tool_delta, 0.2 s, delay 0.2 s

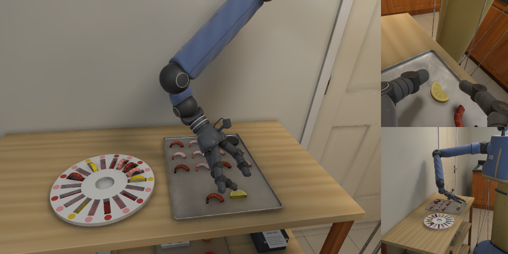R 161 486 577, 63 58 -52, -54 -16 -83, 96, tips 0 -37 176, 15 126 155, -15 37 178. Base. Camera 567, 2 49 87, 100 -3 0

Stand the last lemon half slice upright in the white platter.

R491495507447504531500t500499501i500500500m500500500
